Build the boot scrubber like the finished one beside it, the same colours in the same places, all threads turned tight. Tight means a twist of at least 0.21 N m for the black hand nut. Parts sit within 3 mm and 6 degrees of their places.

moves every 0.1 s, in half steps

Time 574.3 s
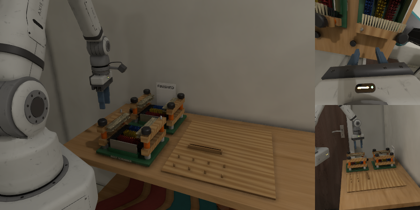C522 R444592465500600500487499401048e434462410

R493572588501436498500
R495580574500438500500
R496580550502446501500
R498574530502456501500
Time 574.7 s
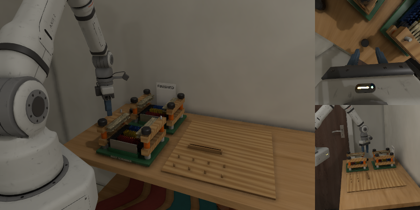C522 R442610483500600499538499408048e435477427

R499558513503470499500
R500540504503484499500
R501520498500494500500
hold
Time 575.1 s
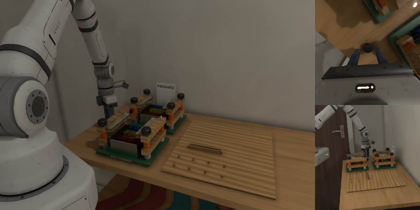C522 R442619485500600500552500415048e435484433

hold
R500498500
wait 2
R500510500
R500522500500502500500
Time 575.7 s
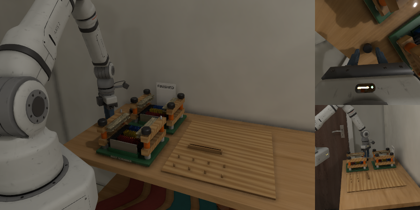C522 R442620485500600500552500415048e435484433

R502526501
R502524501
R500518500
R498512499500500500460
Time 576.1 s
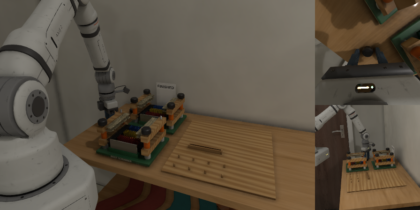C522 R442625485500600500551500414048e436488436

R498506499500498500460
R501502498500498500460
R501500498500498500460
hold
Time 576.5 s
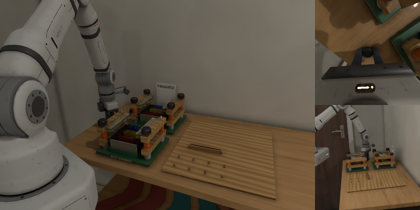C522 R442626485500600500552500415031e436489436

hold
hold
hold
R500480500
R500458500
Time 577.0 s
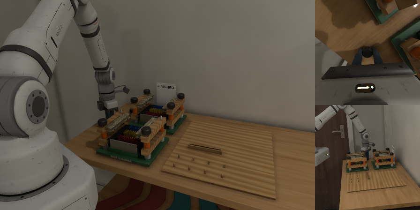C522 R442624485500600500552500415030e436487435

R501442498500492500500
R503434497500480500500
R515426491500464500500
R525422482500450500500
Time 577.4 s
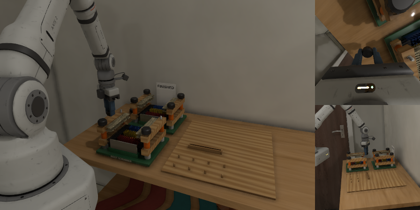C522 R443611484500600500565500424030e436478428

R537424474500442500500
R548428468500440500500
R558434462498438499500
R562438457499436497500
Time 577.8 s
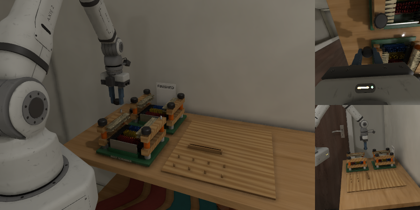C522 R453595478500600500591500459030e440468416

R565446454501436498500
R570452454498438499500
R574460453498438499500
R576466450498436499500
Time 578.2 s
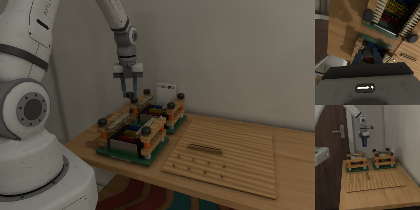C522 R471584467500600500599500512030e445461405

R577474448501436498500
R577484446501436498500
R578500449499436497500
R575516452498438499500
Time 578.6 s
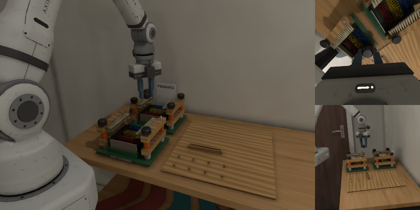C522 R488582455500600500583500556030e451459397

R558536460498444499500
R540548473501452498500
R521546487501464498500
R509534495500476500500
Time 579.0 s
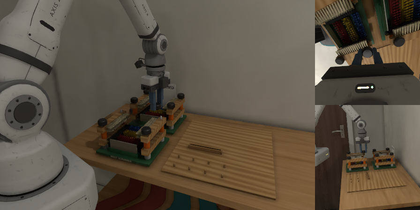C522 R495590450500600500562500578030e458462399

R503518499498486499500
hold
hold
hold
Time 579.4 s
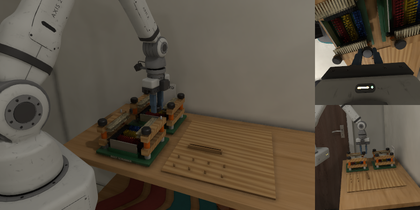C522 R495592450500600499557500582030e459463401

R507502494
R515504489
R519506486
R516506487
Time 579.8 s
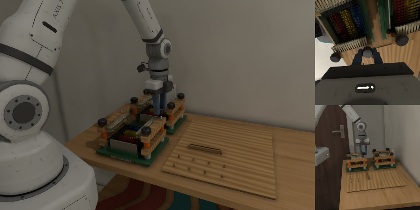C522 R499593448500600500557501582030e461464400

R509508493
R503508499
R499508502
R497508503
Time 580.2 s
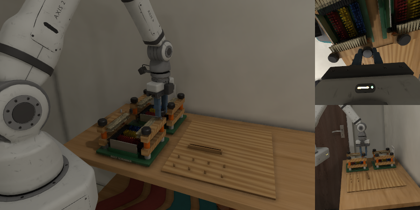C522 R499595448500600500557500582030e462465401

R495508502
R495508502
R500510500
R500512500
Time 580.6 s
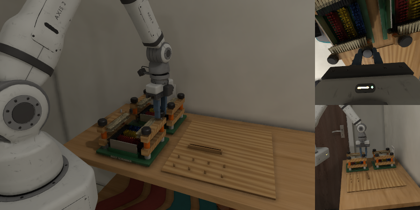C522 R499597448500600499557500582030e463465402

R500510500
hold
hold
R500500500502546501500
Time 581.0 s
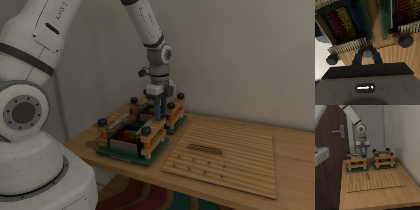C522 R499598448500600500561500580030e463466402

R500500500502592501500
R500500500502610501500
R500500500500610500500
R500500500500610500500
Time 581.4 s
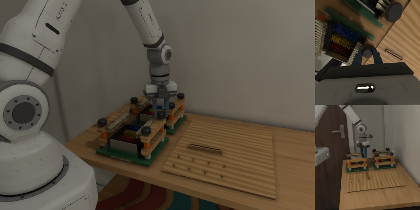C522 R499598448500600500599500511030e463466402

R500500500502610501500
R500500500500610500500
R500500500500610500500
R498500499502610501500
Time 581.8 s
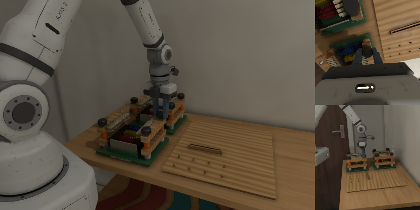C522 R499598448500600500575500434030e463466402

R498500499502610501500
R498500499502610501500
R498500499502610501500
R498500499502610501500
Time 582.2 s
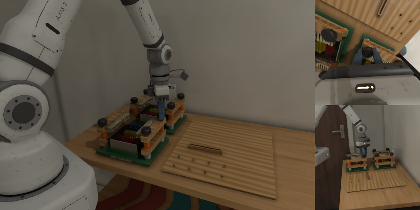C522 R499598448500600500502500400030e463466402

R498500499502610501500
R498500499502610501500
R500500500502610501500
R500500500502610501500
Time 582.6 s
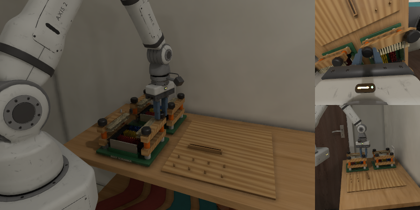C522 R499598448500600499428499430030e463466402

R500500500502610501500
R500500500502610501500
R500500500503610499500
R500500500500610500500
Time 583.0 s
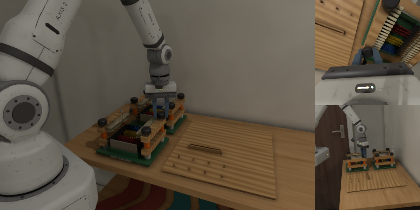C522 R499598448500600500400500506030e463466402

R500500500500602500510
R500500500500562500500
R500500500500514500500
R500500500500456500500
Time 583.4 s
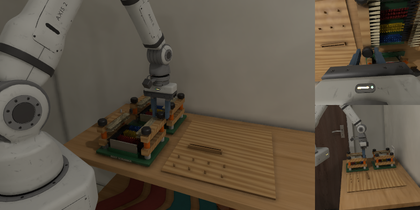C522 R499598448500600500409500541040e463466402

R500498500500412500500
R500498500500394500500
R500500500501392498500
R498500499501392498500
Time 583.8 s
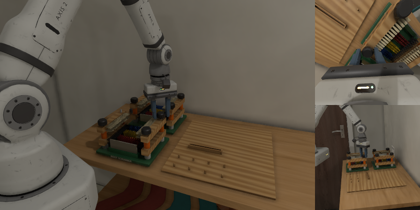C522 R499598448500600500408500461040e463466402

R498500499500390500500
R500500500498390499500
R500500500498392499500
R500500500500392500500
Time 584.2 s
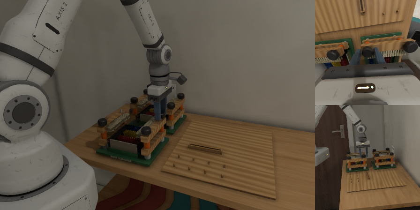C522 R499598448500600500457500410040e463466402

R500500500500390500500
R500500500500390500500
R500498500498392499500
R500498500498392499500
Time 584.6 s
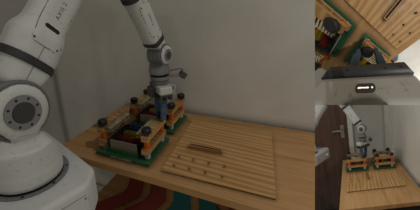C522 R499598448500600500546500411040e463466402

R500500500500390500500
R500500500500390500500
R500500500500392500500
R500500500501392498500
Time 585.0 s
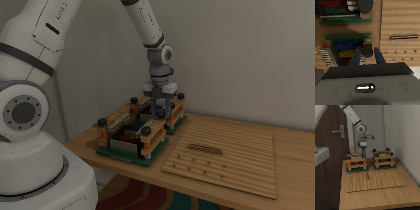C522 R499598448500600500596500473040e463466402

R500500500501392498500
R498498499500390500500
R498498499498390499500
R500500500498392499500
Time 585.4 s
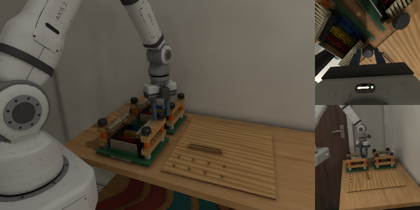C522 R499598448500600500585500552040e463466402

R500500500500392500500
R500500500500392500500
R501500498501390498500
R500500500501390498500
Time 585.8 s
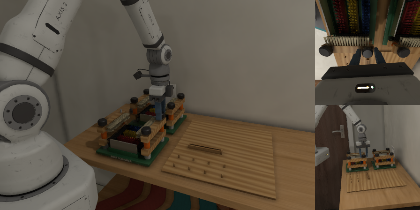C522 R499598448500600500520500598040e463466402

R500500500500392500500
R500500500500392500500
R500500500500398500460
R500498500500436500500
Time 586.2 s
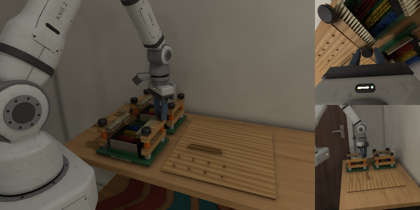C522 R499598448500600500447500585040e463466402

R500498500500476500500
hold
hold
hold
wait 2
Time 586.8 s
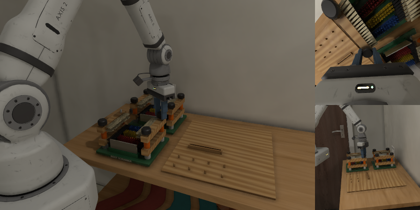C522 R499598448500600500444500583030e463466402

R500500500500544500500
R500500500500590500500
R500500500500608500500
R500500500500610500500
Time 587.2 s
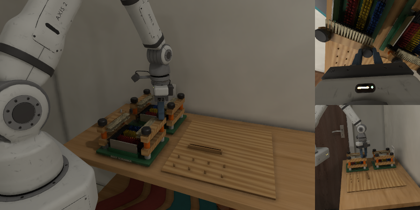C522 R499598448500600500504500600030e463466402

R500500500500610500500
R500500500500610500500
R500500500500610500500
R500500500502610501500
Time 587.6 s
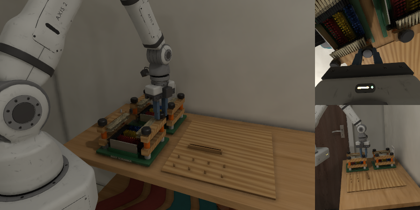C522 R499598448500600500576500565030e463466402

R498500499502610501500
R498500499502610501500
R498500499502610501500
R498500499500610500500
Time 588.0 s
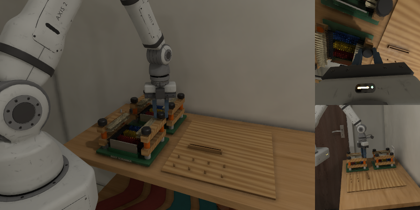C522 R499598448500600500600500499030e463466402

R498500499499608502500
R498500499502608501500
R498500499502610501500
R498500499501610503500
